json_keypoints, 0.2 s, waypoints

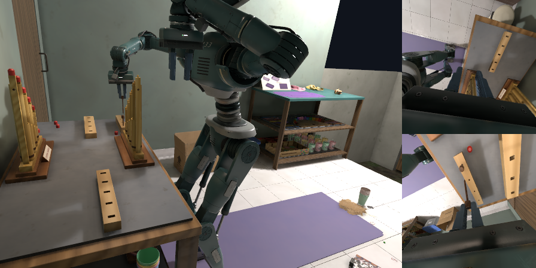R 392 -292 182, -8 -27 -96, 98 -19 -3, 11. L 316 315 365, 0 0 -100, 100 2 -1, 31. Base. Camera 563 1011 456, -40 -85 -33, -91 40 8
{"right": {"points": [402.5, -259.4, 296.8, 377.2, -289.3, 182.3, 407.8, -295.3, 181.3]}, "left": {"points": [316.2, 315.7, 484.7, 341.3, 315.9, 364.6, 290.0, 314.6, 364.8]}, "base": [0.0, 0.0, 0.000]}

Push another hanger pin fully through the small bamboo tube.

{"right": {"points": [398.2, -273.0, 316.3, 380.7, -285.4, 197.8, 400.7, -288.9, 197.0]}, "left": {"points": [316.2, 315.7, 484.7, 341.4, 315.9, 364.6, 290.0, 314.7, 364.8]}, "base": [-0.1, 0.2, 0.000]}
